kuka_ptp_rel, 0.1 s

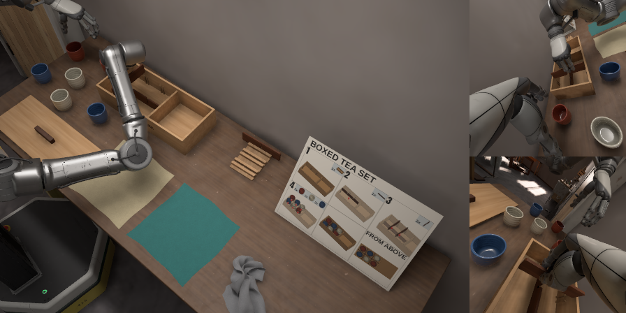R joints 68 34 -33 101 94 -89 -23, 615 -17 114, 2 2 -100, -10 99 2, 1, tips 17 40 134, 26 56 135, 7 58 135, -11 47 60. L joints 72 74 -42 118 98 -72 13, 599 221 203, 0 0 -100, -64 77 0, 104, tips 9 10 133, 25 -112 135, 6 -113 135, -11 -113 131. Torso joints 536. Base. Camera 181 -1182 1300, 36 43 -83, 75 -66 -2

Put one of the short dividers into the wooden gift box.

R: PTP_REL {A1 -0.34, A2 -0.06, A3 -0.17, A4 0.12, A5 -0.27, A6 0.22, A7 -0.13}
R: GRIP(0.0)
